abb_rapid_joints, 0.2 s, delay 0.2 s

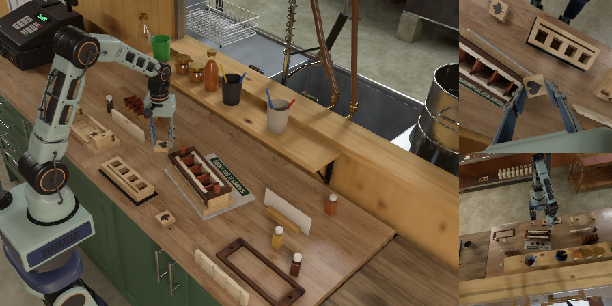R joints 0 21 9 108 -5 52 -27, 481 55 1060, 0 -1 -100, -63 78 -1, 48. Torso joints 432. Base. Camera -349 -1091 2103, 57 55 -61, 72 -69 4
MoveAbsJ [0.4,21.1,9.4,107.7,-5.3,51.8,-27.4], vmax, fine, tool0;
g_MoveTo 47.8;
Set_torso [432.1];
Set_base [0.0,0.0,0.0];

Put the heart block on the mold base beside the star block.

MoveAbsJ [-8.9,22.4,16.1,106.1,-7.6,52.7,-28.5], vmax, fine, tool0;
g_MoveTo 37.0;
